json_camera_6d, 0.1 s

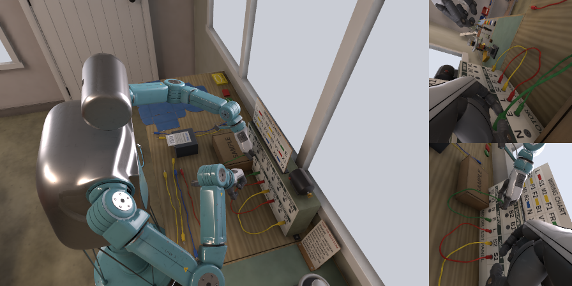R 90 178 974, 31 77 56, 47 -63 62, 7, tips 18 31 107, 18 63 108, 6 44 74. L 156 54 1188, 38 54 75, -30 -70 65, 2, tips 16 -34 107, 18 -57 107, 7 -45 63. Base. Camera 1800, 3 -68 -73
{"right": {"position": [0.090, 0.178, 0.974], "rotation": [-0.829, -0.074, 0.554, 0.467, -0.634, 0.616], "gripper": 0.007, "thumb": [0.018, 0.031, 0.107], "index": [0.018, 0.063, 0.108], "middle": [0.006, 0.044, 0.074]}, "left": {"position": [0.156, 0.054, 1.188], "rotation": [-0.873, 0.476, 0.106, -0.301, -0.697, 0.651], "gripper": 0.002, "thumb": [0.016, -0.034, 0.107], "index": [0.018, -0.057, 0.107], "middle": [0.007, -0.045, 0.063]}, "base": [0.000, 0.000, 0.000]}

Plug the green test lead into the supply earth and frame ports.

{"right": {"position": [0.090, 0.178, 0.974], "rotation": [-0.829, -0.073, 0.554, 0.467, -0.634, 0.616], "gripper": 0.007, "thumb": [0.018, 0.032, 0.106], "index": [0.018, 0.063, 0.108], "middle": [0.006, 0.044, 0.074]}, "left": {"position": [0.156, 0.053, 1.188], "rotation": [-0.881, 0.465, 0.082, -0.309, -0.699, 0.645], "gripper": 0.000, "thumb": [0.016, -0.038, 0.105], "index": [0.019, -0.052, 0.104], "middle": [0.007, -0.045, 0.063]}, "base": [0.000, 0.000, 0.000]}
